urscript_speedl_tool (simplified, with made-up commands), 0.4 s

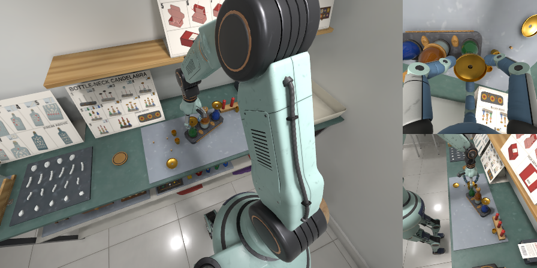R -48 575 454, -1 100 0, -98 -1 -19, 54, tips 0 -35 146, 33 17 146, -29 17 146. Base. Head -20 57. Camera 746, 0 84 54, 100 0 0

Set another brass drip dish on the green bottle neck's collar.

speedl(in_tool([-0.007, 0.003, 0.015, 0.00, 0.00, 0.00]), a=5)
rq_move(184)
set_thumb([0.000, 0.000, 0.000])
set_index([-0.003, 0.003, 0.000])
set_middle([-0.003, -0.001, 0.000])
set_base([0.000, 0.000, 0.000])
set_head([0.00, 0.00])
